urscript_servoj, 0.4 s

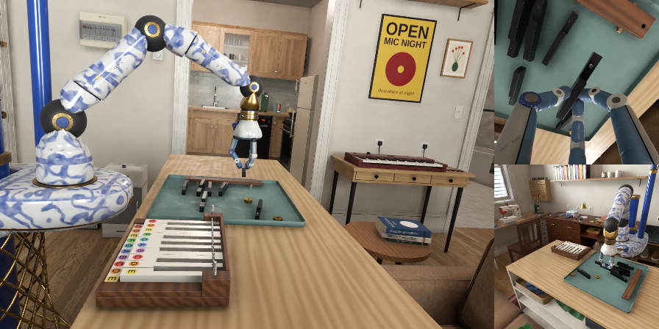R joints -18 36 -11 83 7 61 14, 578 100 976, 1 0 -100, 99 -13 1, 10, tips 0 -18 147, 10 6 145, -7 6 145. Torso joints 529. Base. Camera 431 -933 1209, 14 97 -22, 99 -13 8
servoj([-0.3204, 0.6214, -0.1917, 1.4532, 0.1230, 1.0712, 0.2362])
rq_move(237)
set_thumb([0.000, -0.018, 0.147])
set_index([0.010, 0.006, 0.145])
set_middle([-0.007, 0.006, 0.145])
set_torso([0.529])
set_base([0.000, 0.000, 0.0000])

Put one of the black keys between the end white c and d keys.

servoj([-0.2097, 0.4664, -0.3108, 1.7236, 0.2052, 0.9777, 0.4252])
rq_move(255)
set_thumb([0.000, -0.012, 0.144])
set_index([0.007, 0.003, 0.143])
set_middle([-0.005, 0.001, 0.143])
set_base([0.000, 0.000, 0.0004])
